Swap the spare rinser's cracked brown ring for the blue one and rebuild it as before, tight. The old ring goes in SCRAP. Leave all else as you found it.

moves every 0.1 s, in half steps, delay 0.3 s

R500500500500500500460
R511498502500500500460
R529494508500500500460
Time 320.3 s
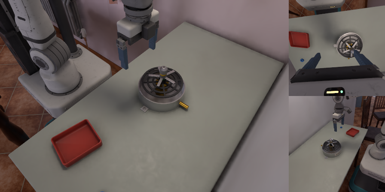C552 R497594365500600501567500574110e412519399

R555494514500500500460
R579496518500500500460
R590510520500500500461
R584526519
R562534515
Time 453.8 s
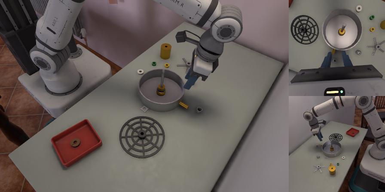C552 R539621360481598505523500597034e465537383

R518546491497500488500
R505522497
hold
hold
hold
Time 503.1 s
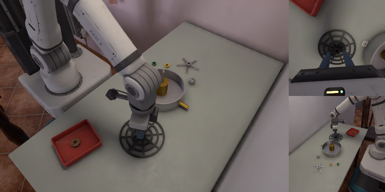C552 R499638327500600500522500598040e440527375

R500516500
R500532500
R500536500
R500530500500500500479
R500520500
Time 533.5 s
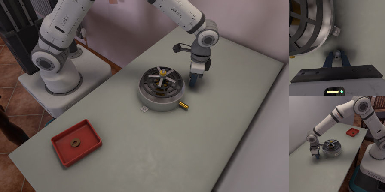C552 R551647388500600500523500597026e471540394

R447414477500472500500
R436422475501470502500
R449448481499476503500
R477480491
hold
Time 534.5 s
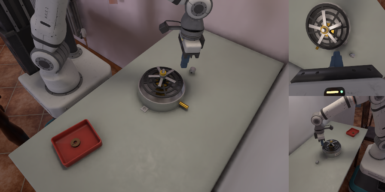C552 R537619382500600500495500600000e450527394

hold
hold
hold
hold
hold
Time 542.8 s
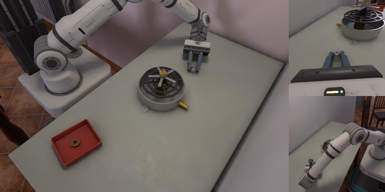C552 R554646403482550415402500521026e491566427

R499500498500500500516
hold
hold
hold
hold
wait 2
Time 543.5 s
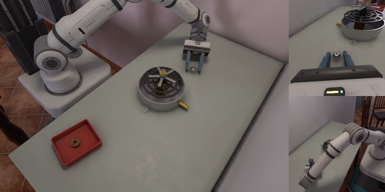C552 R554646403482550415402500521042e491566427

R498498501
R498496501502502499500
R500492500506506498500
R500488500512512497500
R500488500518518495500
R498488501522524493500
R497488499523526492500
R497488499522526490500
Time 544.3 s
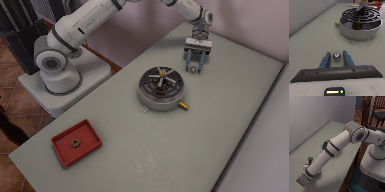C552 R554645403479554418403500525042e491565426

R498488501521528489500
R499490503523528487500
R500492500522526486500
R500492500520526487500
R499492503519526485500
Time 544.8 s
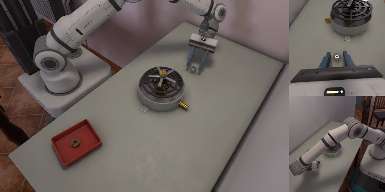C552 R554641404466573441414500550042e490562419

R499492503520526482500
R498492501520526482500
R500494500517526482500
R501496502516526480500
R501494504516526480500
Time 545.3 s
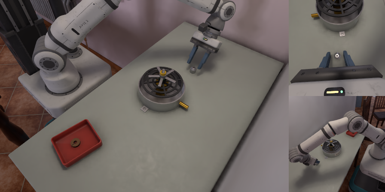C552 R554639404466587465429500570042e488557412

R501494502516526480500
R501496502515526479500
R501496502512526478500
R502496503511526476500
R502498503511526476500
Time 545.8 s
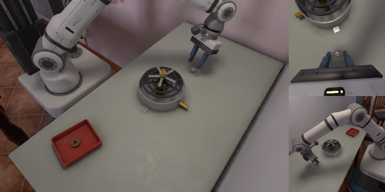C552 R554638405477596486449500586042e482549406

R501498502509524477500
R501498502505518482500
R501500502504514488500
hold
hold
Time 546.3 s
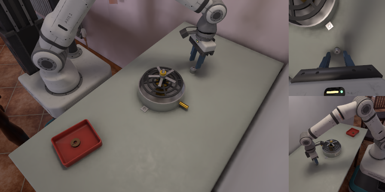C552 R554637405496600499470500596042e473541402

hold
R500520500
R502540499
R502548499
R500542500499500498460
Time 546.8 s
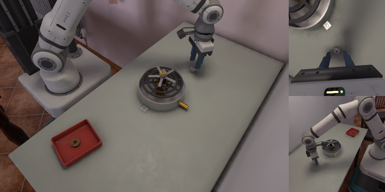C552 R555638406500600500475500597042e470539402

R500526500499500498460
R500510500500500500460
hold
R500500500500500500468
hold
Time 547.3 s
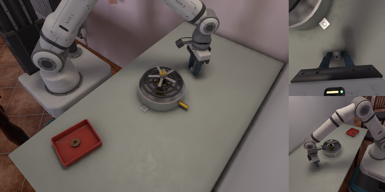C552 R555648405500600500475500597036e474542402

hold
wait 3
R500482500
R497462499
R489438490
R478424481
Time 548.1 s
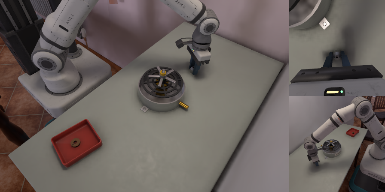C552 R555648405500600500475500597026e474542402

R463418469
R451422461
R442430454
R437438448
R432446444
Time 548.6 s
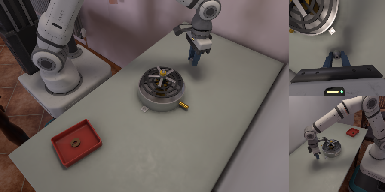C552 R549629400500600500475500597026e465535400

R431452442
R429460442
R429468442
R436480446
R448494457
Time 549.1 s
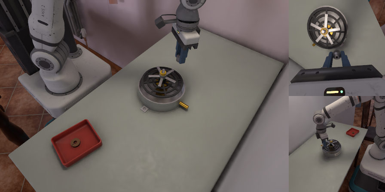C552 R531614385500600500475500597026e445526396

R469510475
R485520488
R497520495
R499516498
R500514500
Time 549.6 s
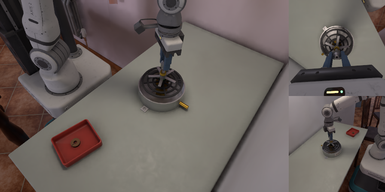C552 R518612374500600500475500597026e433522394

R501512502
R501506502
R500502500
hold
hold
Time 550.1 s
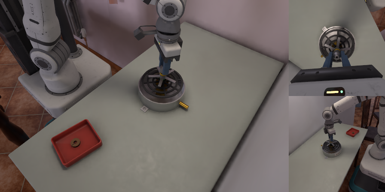C552 R518616374500600500475500597026e434522394

R500502500500546500500
R500502500502592499500
R500502500502610499500
R500502500499610498500
R500502500499610498500
R500502500502612499500
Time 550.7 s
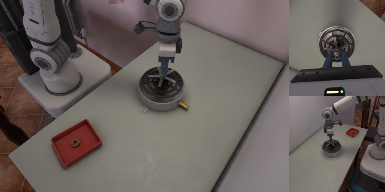C552 R518616374500600500518500598026e434522394

R500502500502612499500
R500502500499612498500
R500502500499612498500
R500502500501610497500
R500502500501610497500
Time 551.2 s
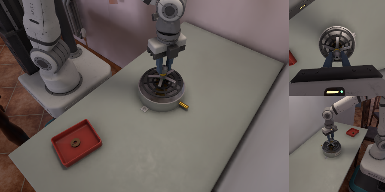C552 R518616374500600500594500535026e434522394

R500502500501612497500
R500502500499612498500
R500502500499612498500
R500502500499612498500
R500502500499604498510
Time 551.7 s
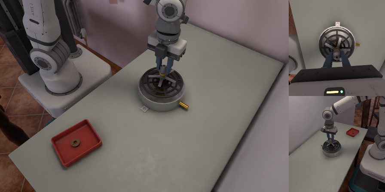C552 R518616374500600500584500446026e434522394

R500502500499572498509
R500502500499538498500
R500500500500516500500
R500498500
hold
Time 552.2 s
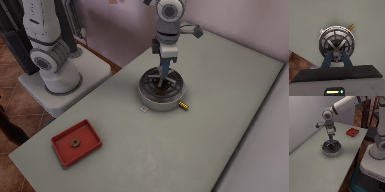C552 R518617374500600500505500400035e434522394

hold
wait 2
R500500500500454500500
R500500500500408500500
R500500500500394500500
R500498500500392500500
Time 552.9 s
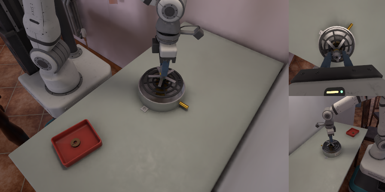C552 R518617374500600500501500400035e434522394

R500498500500392500500
R500500500500392500500
R500500500500392500500
R500500500500392500500
R500500500499392503500
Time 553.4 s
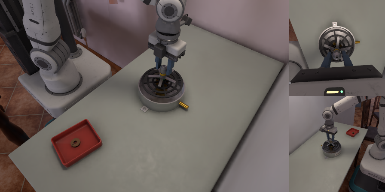C552 R518616374500600500582500442035e434522394

R500500500499392503500
R500500500500392500500
R500498500500392500500
R500498500500392500500
R500500500500390500500
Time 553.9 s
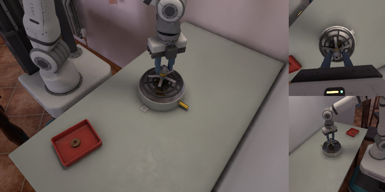C552 R518617374500600500592500539035e434522394

R500500500500390500500
R500498500498392501500
R500500500498392501500
R500500500501392502500
R500500500501392502500
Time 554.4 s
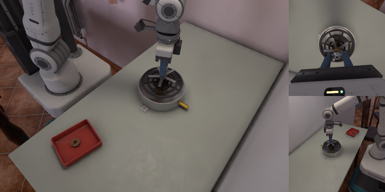C552 R518616374501600500514500599035e434522394

R500500500500392500500
R498498501500392500500
R500498500498392501500
R500500500498392501500
R500500500500392500500
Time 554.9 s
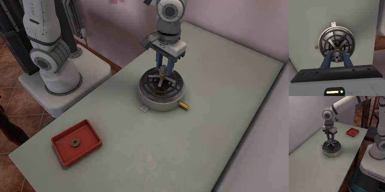C552 R518616374500600500423500564035e434522394

R500500500500392500500
R500500500500392500500
R500500500500392500500
R500500500500398500465
R500500500500428500500
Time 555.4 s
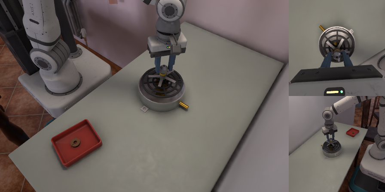C552 R518616374500600500405500468035e434522394

R500500500500464500500
R500498500500486500500
hold
hold
hold
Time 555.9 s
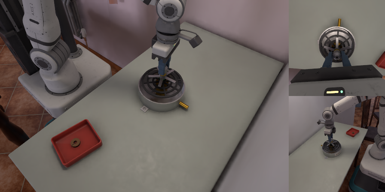C552 R518616374500600500453500412027e434522394

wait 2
R500500500500546500500
R500500500500592500500
R500500500500608500500
R500500500500608500500
R500500500500608500500
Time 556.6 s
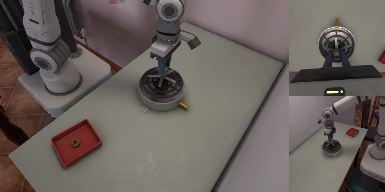C552 R518616374500600500435500424026e434522394

R500502500499608498500
R500502500499608498500
R500502500501608497500
R500502500501608497500
R500502500499608498500
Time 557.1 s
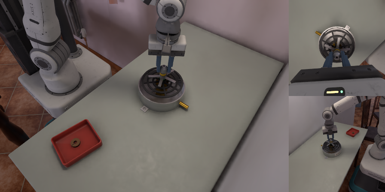C552 R518616374500600500401500516026e434522394

R500502500500610500500
R500502500499610498500
R500502500499608498500
R500502500499608498500
R500502500499608498500
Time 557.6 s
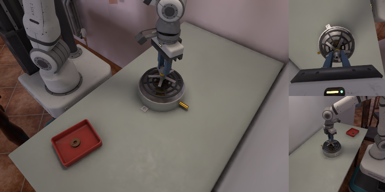C552 R518617374500600500462500593026e434522394

R500502500500608500500
R500502500500608500500
R500502500499608498500
R500502500499608498500
R500502500500610500500
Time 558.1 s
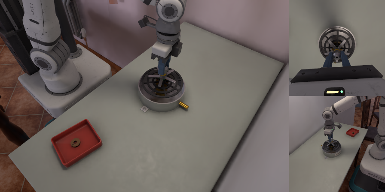C552 R518617374500600500559500581026e434522394

R500502500502610499500
R500502500501608497500
R500502500499608498500
R500502500499608498500
R500502500499608498500
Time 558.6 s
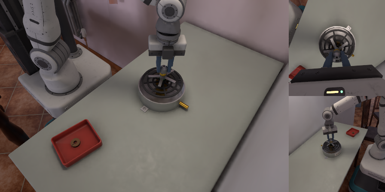C552 R518617374500600500600500491026e434522394

R500502500499608498500
R500502500499608498500
R500502500499602498510
R500502500499572498509
R500502500499536498500
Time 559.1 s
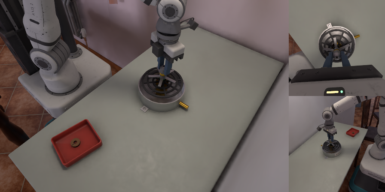C552 R518617374499600500545500411026e434522394

R500498500499514498500
R500498500
hold
hold
hold
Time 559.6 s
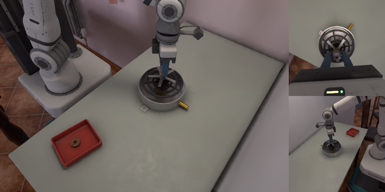C552 R518617374500600500501500400035e434522394

hold
R500500500500454500500
R500500500501408502500
R500500500501394502500
R500500500500392500500
R500498500500392500500
R500498500500392500500
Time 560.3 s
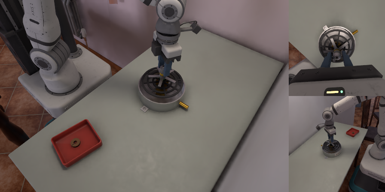C552 R518617374500600500543500410035e434522394

R500500500500392500500
R500500500500392500500
R500498500498392501500
R500498500498392501500
R500498500501392502500
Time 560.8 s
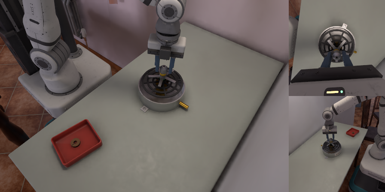C552 R518617374500600500598500479035e434522394

R500500500501392502500
R500500500500390500500
R498500501500390500500
R499498498498392501500
R500500500498392501500
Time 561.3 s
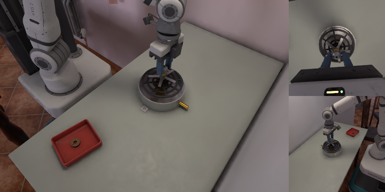C552 R518617374500600500561500579035e434522394

R500500500500392500500
R500500500500392500500
R500500500500392500500
R500500500499392503500
R500500500498392501500
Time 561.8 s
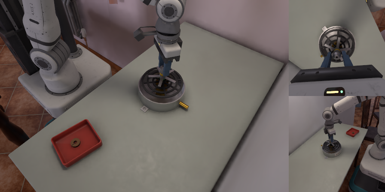C552 R518617374500600500464500593035e434522394

R500500500500392500500
R498498501500392500500
R500498500500392500500
R500500500500392500500
R500500500500392500500
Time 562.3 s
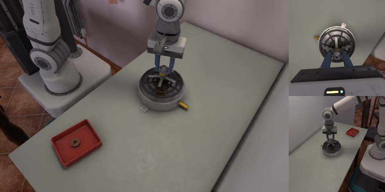C552 R518617374500600500402500518035e434522394

R500500500498392501500
R500500500498398501465
R500500500500428500500
R500500500500464500500
R500500500500486500500
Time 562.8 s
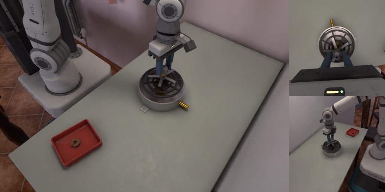C552 R518617374500600500433500426035e434522394

hold
hold
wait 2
R500500500500546500500
R500500500500592500500
R500500500500608500500
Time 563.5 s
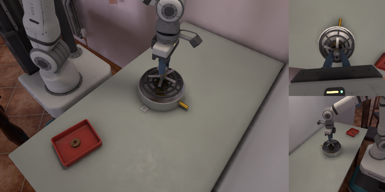C552 R518617374500600500454500411026e434522394

R500500500502608499500
R500500500502608499500
R500502500500608500500
R500502500499608498500
R500502500501608497500
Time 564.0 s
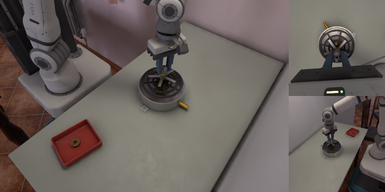C552 R518617374500600500406500466026e434522394

R500502500501608497500
R500502500499608498500
R500502500499610498500
R500502500499610498500
R500502500499608498500
